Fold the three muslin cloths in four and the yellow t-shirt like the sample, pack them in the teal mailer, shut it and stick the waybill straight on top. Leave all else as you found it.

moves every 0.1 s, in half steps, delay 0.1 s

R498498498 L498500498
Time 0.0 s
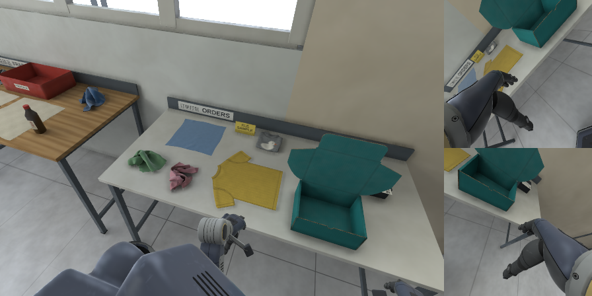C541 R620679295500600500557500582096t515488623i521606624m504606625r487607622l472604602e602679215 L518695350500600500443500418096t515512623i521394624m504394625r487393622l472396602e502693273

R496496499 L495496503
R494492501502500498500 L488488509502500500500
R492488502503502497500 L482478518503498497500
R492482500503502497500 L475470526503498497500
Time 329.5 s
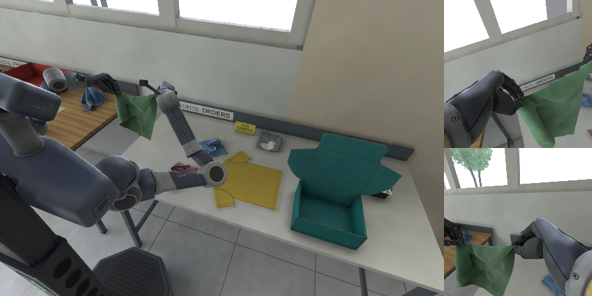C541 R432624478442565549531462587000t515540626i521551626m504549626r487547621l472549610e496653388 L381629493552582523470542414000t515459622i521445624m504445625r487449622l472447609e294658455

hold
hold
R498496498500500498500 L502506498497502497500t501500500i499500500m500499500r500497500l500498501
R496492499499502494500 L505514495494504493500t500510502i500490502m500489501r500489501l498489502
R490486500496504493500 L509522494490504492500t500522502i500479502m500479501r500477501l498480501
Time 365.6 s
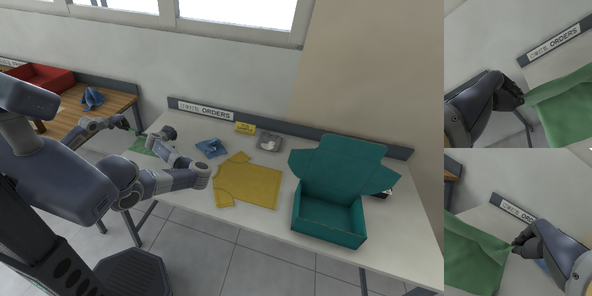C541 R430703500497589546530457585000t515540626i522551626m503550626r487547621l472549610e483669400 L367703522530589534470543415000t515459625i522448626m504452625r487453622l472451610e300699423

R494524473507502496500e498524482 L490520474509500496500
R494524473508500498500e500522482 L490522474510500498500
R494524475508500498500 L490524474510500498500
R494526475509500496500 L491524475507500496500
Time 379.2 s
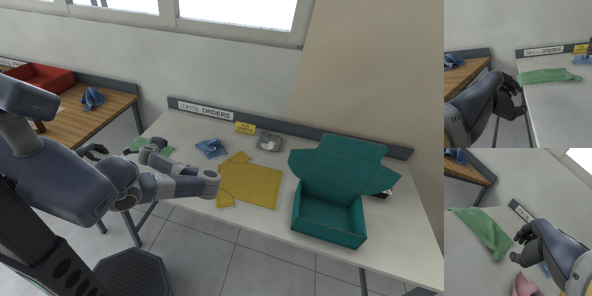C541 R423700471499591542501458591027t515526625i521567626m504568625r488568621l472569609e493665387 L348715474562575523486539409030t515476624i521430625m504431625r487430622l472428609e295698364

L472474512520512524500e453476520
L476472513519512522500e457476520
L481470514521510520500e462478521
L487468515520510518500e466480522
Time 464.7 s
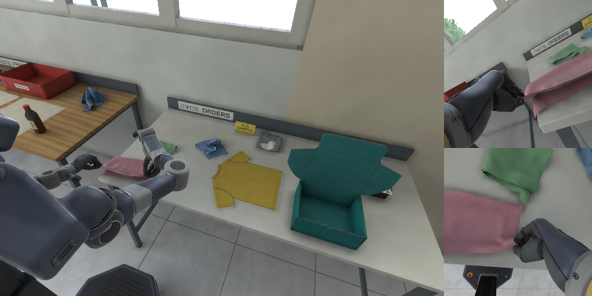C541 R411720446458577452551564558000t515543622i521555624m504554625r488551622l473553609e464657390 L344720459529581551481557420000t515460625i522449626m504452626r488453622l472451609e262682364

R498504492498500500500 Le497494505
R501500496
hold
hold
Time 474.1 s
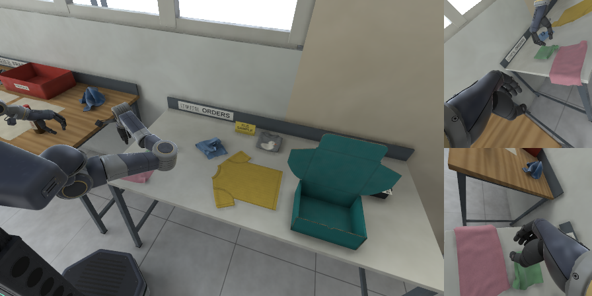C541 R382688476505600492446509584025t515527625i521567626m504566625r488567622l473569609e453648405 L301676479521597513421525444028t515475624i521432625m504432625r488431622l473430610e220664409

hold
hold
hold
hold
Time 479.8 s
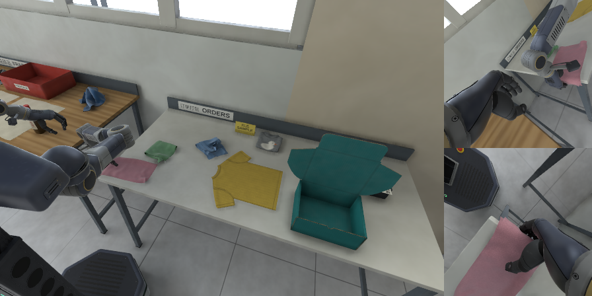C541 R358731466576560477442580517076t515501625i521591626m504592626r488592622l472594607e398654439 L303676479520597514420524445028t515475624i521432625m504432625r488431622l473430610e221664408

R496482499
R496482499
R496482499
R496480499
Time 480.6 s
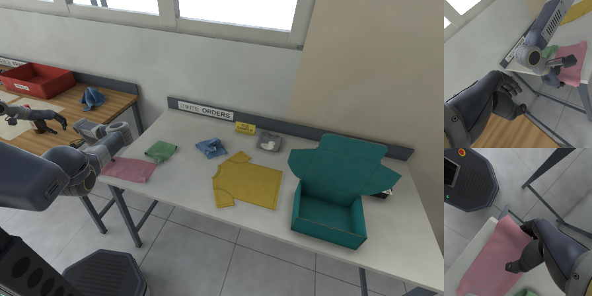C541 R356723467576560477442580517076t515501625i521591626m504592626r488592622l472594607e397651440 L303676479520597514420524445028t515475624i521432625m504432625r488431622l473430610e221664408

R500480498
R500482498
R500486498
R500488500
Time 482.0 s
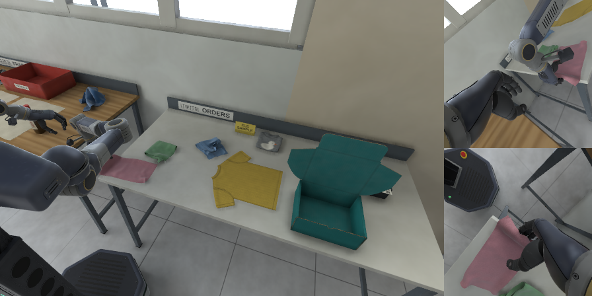C541 R355717468576560477442580517058t515510625i521582626m504582626r488583622l472578609e397647441 L303676479520597514420524445028t515475624i521432625m504432625r488431622l473430610e221664408

R498504498t500509500i500487500m500487500r500488500l500490500
R498504500t500510500i500487500m500489500r500488500l500495500
R500504500t500511500i500493500r500494500l500497500
R500504498t500502499i500497499m500498499r500492500l500495500
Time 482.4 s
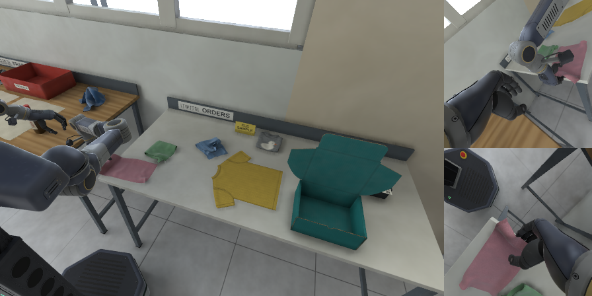C541 R354718468576560477442580517029t515522625i521566626m504566626r488567622l472567609e396648441 L303676479520597514420524445028t515475624i521432625m504432625r488431622l473430610e221664408

R498504498t501506499i500495499m500496499r500492500l500492500
R498504498t500502500i500499500m500499500r500498500l500499500
R498504498t500507499i500497500m500498500r500497499l500497500
R498504498t501511498i499495499m500498499r500498500
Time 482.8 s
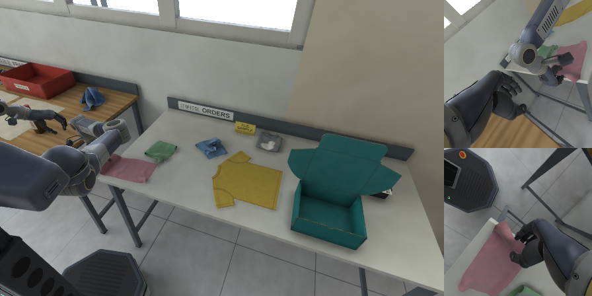C541 R354719468576560477442580517020t515527624i521562625m504562625r488560622l472561609e395649441 L303676479520597514420524445028t515475624i521432625m504432625r488431622l473430610e221664408

R498504498t500502500i500501500m500501500r500503500l500504500
R498504498
R498504498
R500504498
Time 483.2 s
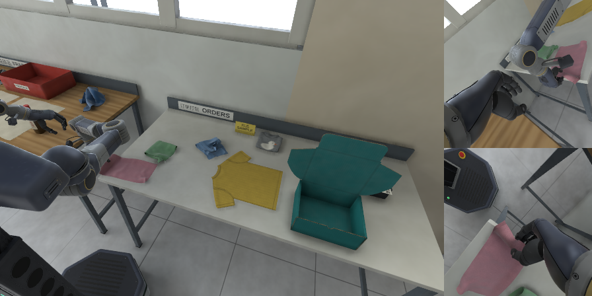C541 R353721468576560477442580517017t515531624i521563625m504563625r488563622l472565610e394650441 L303676479520597514420524445028t515475624i521432625m504432625r488431622l473430610e221664408

R500502498
R498502498
R498504500
R498504500
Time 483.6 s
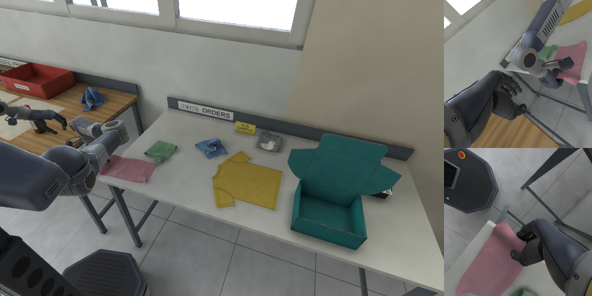C541 R352721468576560477442580517018t515531624i521564625m504563625r488564622l472566609e393650441 L303676479520597514420524445028t515475624i521432625m504432625r488431622l473430610e221664408

R500502498
hold
R502500498
hold
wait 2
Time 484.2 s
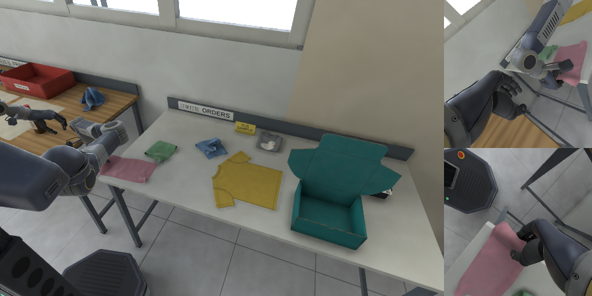C541 R352722469576560477442580517018t515531624i521564625m504563625r488564622l472566609e392650440 L303676479520597514420524445028t515475624i521432625m504432625r488431622l473430610e221664408

R500500498t500505500i500495500m500495500r500494500l500494500
hold
R500502498i500494500m500495500r500494500l501494500
R500502498t500504500i500494500m500495500r500494500l501494500
Rt500504500i500494500m500495500r500494500l500494500
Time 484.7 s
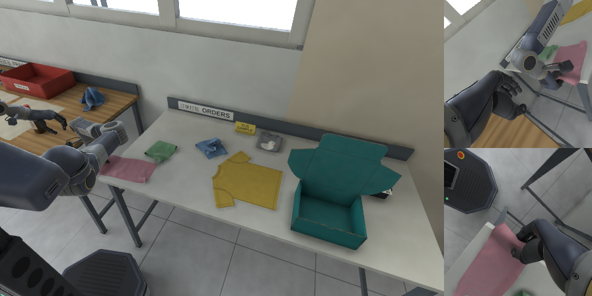C541 R351723469576560477442580517008t515535624i521558626m504558625r487557622l472560610e392651440 L303676479520597514420524445028t515475624i521432625m504432625r488431622l473430610e221664408

R500500498t500504500i500494500m500495500r500494500l500494500
Rt500504500i500494499m500495500r500494499l500494500
R502500498t500505500i500493499m500495500r500494500l500494500
Rm500494500
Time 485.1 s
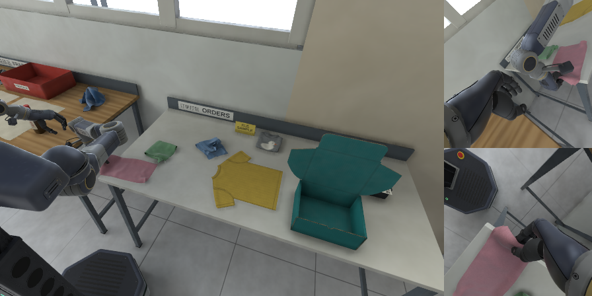C541 R351723469576560477442580517000t515538625i522553626m504553626r487550622l472553610e391651440 L303676479520597514420524445028t515475624i521432625m504432625r488431622l473430610e221664408

Rt500507499m500494499r500498500
Rt500508497m500497498
Rt500513496i499493497m500496497
Rt500514495i498492497m501495497
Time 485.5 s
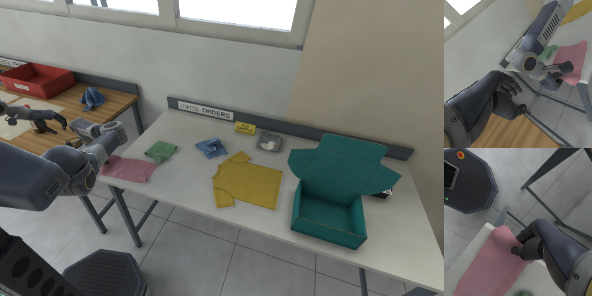C541 R351723469576560477442580517000t515538625i522551626m504551626r487547622l472549610e391651440 L303676479520597514420524445028t515475624i521432625m504432625r488431622l473430610e221664408

hold
hold
hold
hold
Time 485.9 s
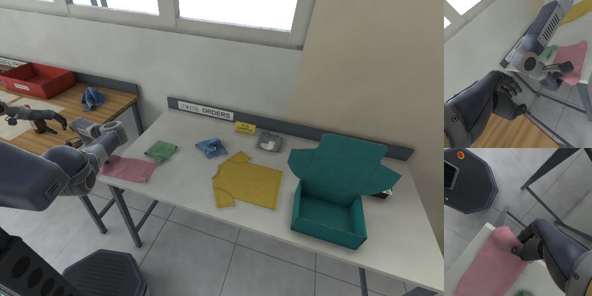C541 R351723469576560477442580517000t515538625i521552626m504551626r487547622l472549610e391651440 L303676479520597514420524445028t515475624i521432625m504432625r488431622l473430610e221664408

R503492497501500504500
R503486497502498508500
R506478499505498513500
R508470498506500517500
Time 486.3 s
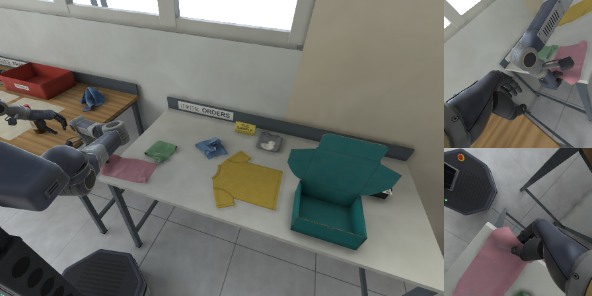C541 R351722469574564479439577517000t515538625i521552626m504551626r487547622l472549610e394650440 L303676479520597514420524445028t515475624i521432625m504432625r488431622l473430610e221664408

R510466498506500519500e554482494
R513464495505498523500e556482494
R515464495505498523500
R518466496507500523500
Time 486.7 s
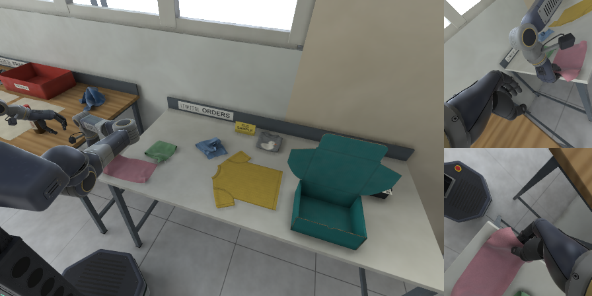C541 R353715469563576483427566520000t515538625i521552626m504551627r487547622l472549610e406647439 L303676479520597514420524445028t515475624i521432625m504432625r488431622l473430610e221664408

R520468496508500525500
R521468493506500525500
R523470493505498523500
R527470494505498523500
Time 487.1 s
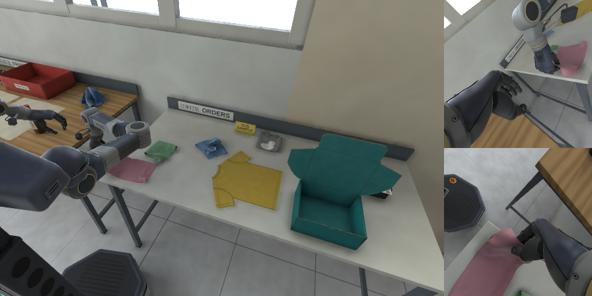C541 R356708468548587487416550523000t515538625i521552626m504552627r487547622l472549610e420647435 L303676479520597514420524445028t515475624i521432625m504432625r488431622l473430610e220664408

R531472493505500523500
R535474490505500523500
R537478490505498523500e560512454
R537482490507498523500
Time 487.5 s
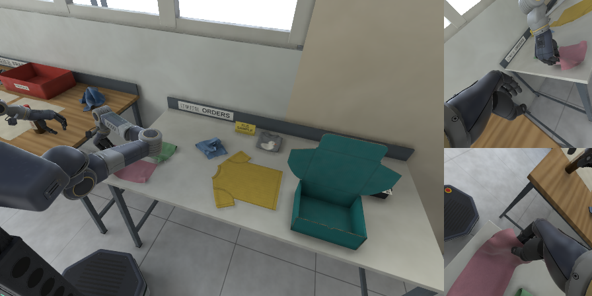C541 R363702467530595492408531524000t515538625i521552626m504552627r487547622l472549610e436650424 L303676479520597514420524445028t515475624i521432625m504432625r488431622l473430610e221664408

R535484490508500525500
R535488490506500525500
R537490492505500523500
R539492491505500523500
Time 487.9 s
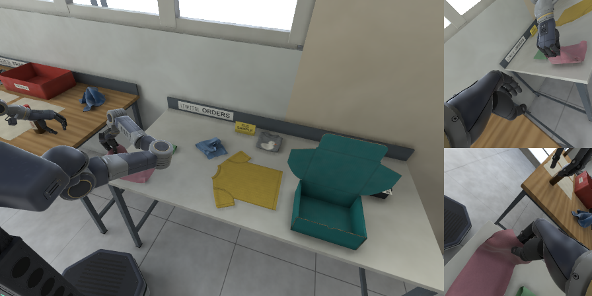C541 R370700465512599497404512525000t515538625i521552626m504552627r487547622l472549610e446657412 L303676479520597514420524445028t515475624i521432625m504432625r488431622l473430610e221664408

R539492491505500523500
R541494489505500523500
R541498489505500523500e518536443
R541502489505500523500e512536444
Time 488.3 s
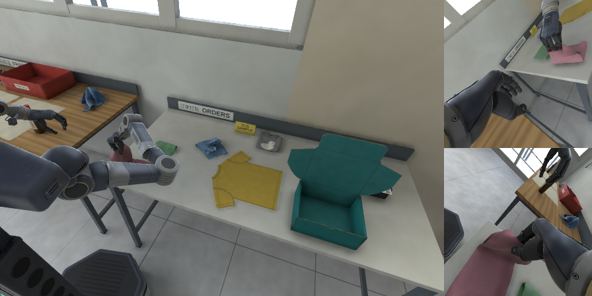C541 R377698464496600501403496525000t515538625i521552626m504552627r487547622l472549610e451663401 L303676479520597514420524445028t515475624i521432625m504432625r488431622l473430610e221664408

R541504489505500523500e505542446
R541508489505500523500e499544447
R541512489507500523500e495542450
R541514489507498523500e490540455
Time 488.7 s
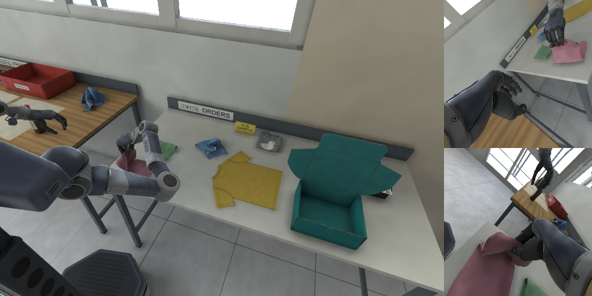C541 R387700462475597507406475524000t515538625i521552626m504551627r487547622l472549610e452675386 L303676479520597514420524445028t515475624i521432625m504432625r488431622l473430610e221664408

R541516489505498523500e487538460
R541520489505500523500e484536465
R541524489505500523500e483534469
R541528489505500523500e480532476
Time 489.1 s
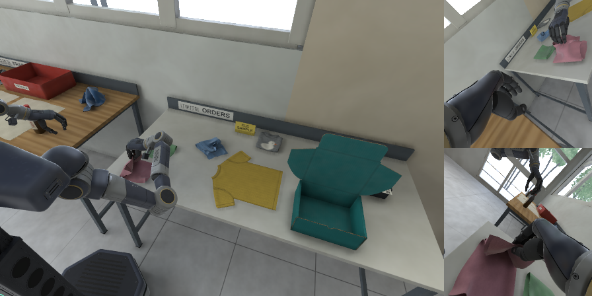C541 R394704460460591511412459522000t515538625i521552626m504551626r487547622l472549610e449681379 L303676479520597514420524445028t515475624i521432625m504432625r488431622l473430610e221664408

R541534489505500523500t501513496e479530480
R539536489505500523500e479526488
R535538490505500523500e480522494
R531540491505500523500
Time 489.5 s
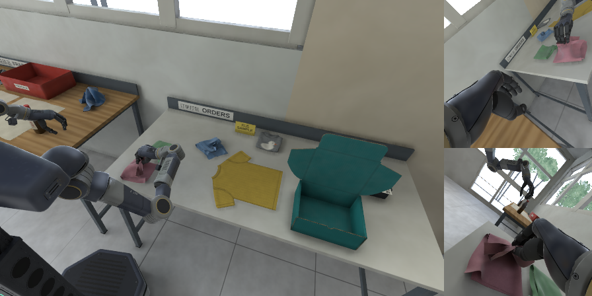C541 R402711458444582515421442520000t515539625i521552626m504551626r487547622l472549610e445688374 L303676479520597514420524445028t515475624i521432625m504432625r488431622l473430610e221664408

R527538492505500521500
R521534493506500517500
R515526495505500511500
R507518496502500508500
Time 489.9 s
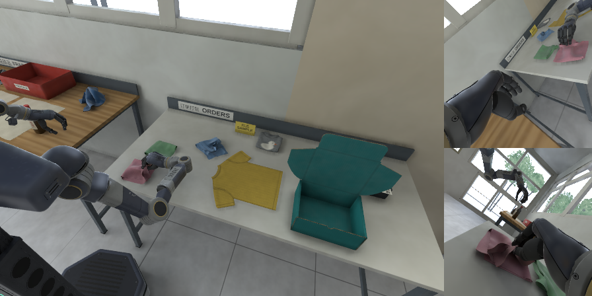C541 R407719457432571518431429517000t515539625i521552626m504551626r487547622l472549610e440693375 L303676479520597514420524445028t515475624i521432625m504432625r488431622l473430610e221664408

R503508497
R502502498500498502500
hold
hold
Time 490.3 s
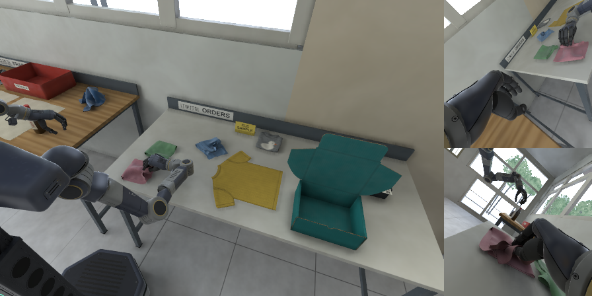C541 R408720457430569518433428517000t515539625i521552626m504551626r487547622l472549610e440693376 L303676479520597514420524445028t515475624i521432625m504432625r488431622l473430610e221664408

hold
hold
R498498500
hold
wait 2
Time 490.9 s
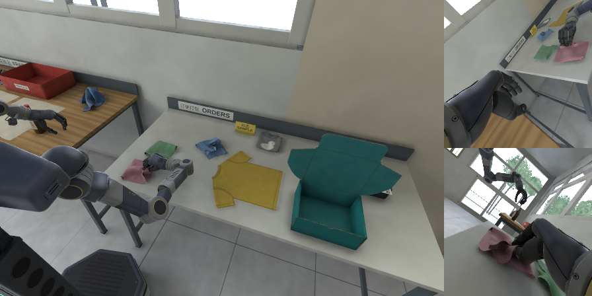C541 R408720457430569518433428517000t515539625i521552626m504551626r487547622l472549610e440693376 L303676479520597514420524445028t515475624i521432625m504432625r488431622l473430610e221664408

R502502498501500506500
R505504495503500512500
R507506494503500514500
R507504494503502512500
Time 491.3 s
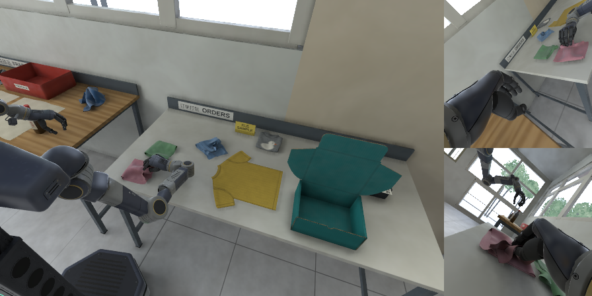C541 R408721457426565519437424516000t515539625i521552626m504551626r487547622l472549610e439693377 L303676479520597514420524445028t515475624i521432625m504432625r488431622l473430610e221664408

R503502495
R502500498502500502500
R500500498
hold
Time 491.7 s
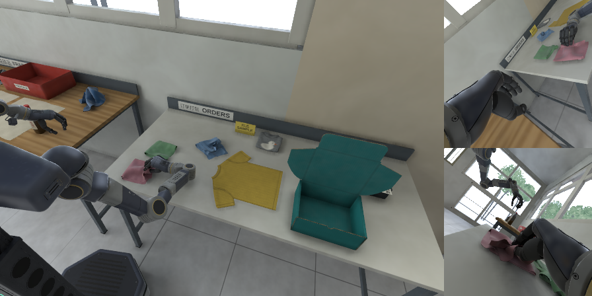C541 R409721456424562520440421515000t515539625i521552626m504551626r487547622l472549610e438694377 L303676479520597514420524445028t515475624i521432625m504432625r488431622l473430610e221664408

Ri500492497m500496498
Rt500508497i500496498m500500498r500504500l500504500
Rt500498499i500505500m499508499r500506499l499509500
Rt500492499i500512500m500509498r499519502l500515500
Rt500490500i500511499m500512500r500515501l500511500
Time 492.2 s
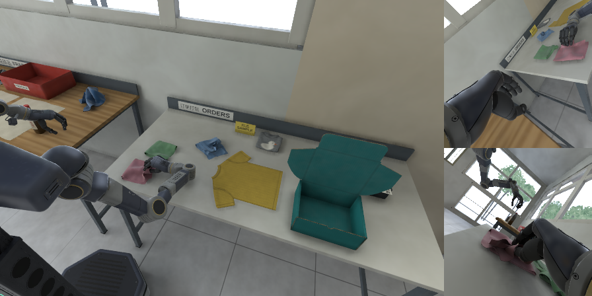C541 R409721456424562520440421515000t515539624i521554626m504554625r487551621l472555610e438694377 L303676479520597514420524445028t515475624i521432625m504432625r488431622l473430610e221664408

Rr500510500
Rl501504500
hold
hold
hold
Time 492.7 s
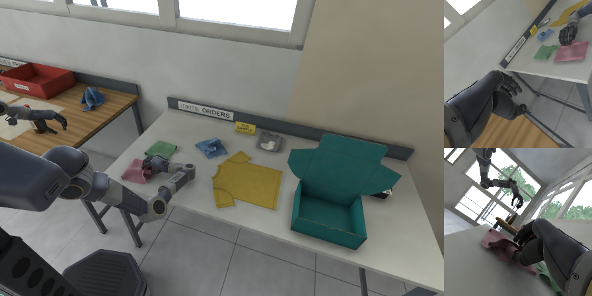C541 R409721456424562520440421515020t515530625i521564625m504564625r487564621l473565610e438694377 L303676479520597514420524445028t515475624i521432625m504432625r488431622l473430610e221664408

Ri500499500
R505498497
R513498495
R523498491
R530496489e515486505
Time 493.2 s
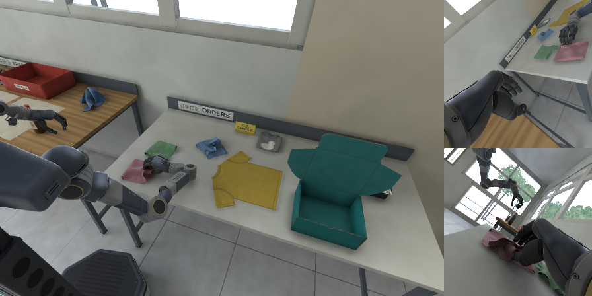C541 R411721456424562520440421515020t515529625i521563625m504564625r487564621l473566610e439693377 L303676479520597514420524445028t515475624i521432625m504432625r488431622l473430610e221664408

R538492488e520482506
R540488487
R534484488497506495500
R527478492494512489500
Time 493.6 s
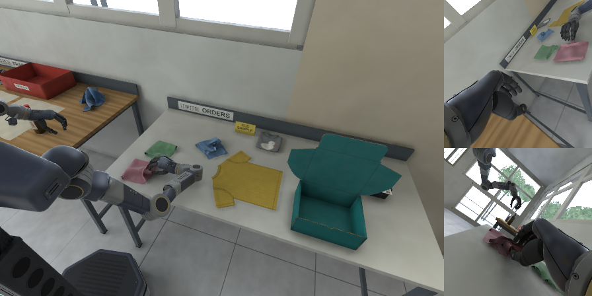C541 R419719453424562520440421516020t515529625i521563625m504564625r487564621l473566610e442690378 L303676479520597514420524445028t515475624i521432625m504432625r488431622l473430610e221664408

R521470493492516483500
R515466495494516481500
R513462495493518479500e511492455
R511460495491520479500e511488457
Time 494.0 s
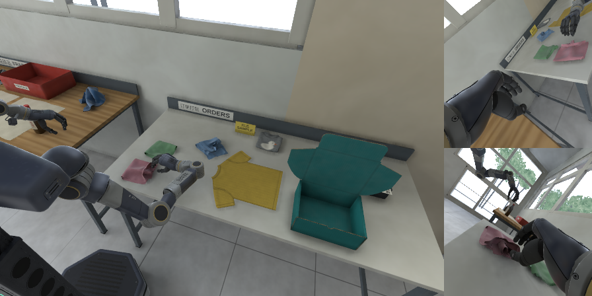C541 R424714453435572525433431527020t515529625i521563625m504564625r487564621l473566610e444690369 L303676479520597514420524445028t515475624i521432625m504432625r488431622l473430610e221664408

R508460498492520481500e510488463
R506462499492518481500
R506464501490520484500
R505466503489522486500
